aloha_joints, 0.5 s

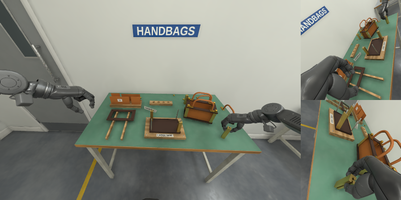R joints 85 68 -100 65 132 -59 -74, 496 -460 884, 0 0 -100, 56 83 0, 15, tips 15 32 124, 23 62 125, 6 61 125, -10 41 61, -21 40 55. L joints 127 84 -110 113 113 -57 -18, 421 312 1102, 12 -12 -98, -70 69 -17, 30, tips 15 -24 124, 24 -70 125, 6 -69 125, -10 -40 66, -21 -39 59. Torso joints 304. Base. Camera 95 4 1409, 79 4 -61, 4 -100 0
[2.208, 1.462, -1.916, 1.968, 1.969, -0.995, -0.316, 0.31, 0.015, -0.024, 0.124, 0.024, -0.070, 0.125, 0.006, -0.069, 0.125, -0.010, -0.040, 0.066, -0.021, -0.039, 0.059, 1.483, 1.183, -1.752, 1.138, 2.299, -1.021, -1.297, 0.16, 0.015, 0.032, 0.124, 0.023, 0.062, 0.125, 0.006, 0.061, 0.125, -0.010, 0.041, 0.061, -0.021, 0.040, 0.055, 0.304, 0.000, 0.000, 0.000]

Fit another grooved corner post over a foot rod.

[2.208, 1.463, -1.916, 1.968, 1.969, -0.995, -0.317, 0.32, 0.015, -0.024, 0.124, 0.024, -0.070, 0.125, 0.006, -0.069, 0.125, -0.010, -0.040, 0.066, -0.021, -0.039, 0.059, 1.525, 1.198, -1.743, 1.162, 2.269, -1.053, -1.255, 0.00, 0.016, 0.045, 0.120, 0.023, 0.056, 0.123, 0.006, 0.054, 0.123, -0.010, 0.042, 0.056, -0.021, 0.041, 0.051, 0.304, 0.000, 0.000, 0.000]
